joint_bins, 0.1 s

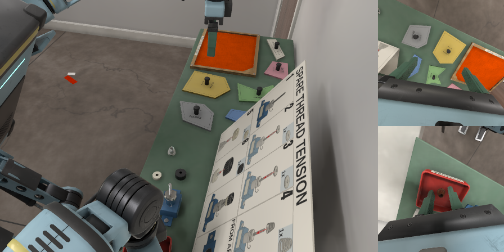R joints 123 54 -95 112 -89 86 -153, 483 -259 19, 1 1 -100, -51 86 0, 33. L joints 145 39 -105 75 108 -96 34, 594 295 180, 0 0 -100, 0 100 0, 110. Torso joints 363. Camera 567 -493 602, -2 72 -69, 100 6 3

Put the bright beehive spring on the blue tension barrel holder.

128 128 128 128 128 128 128 78 128 128 128 128 128 128 128 255 128
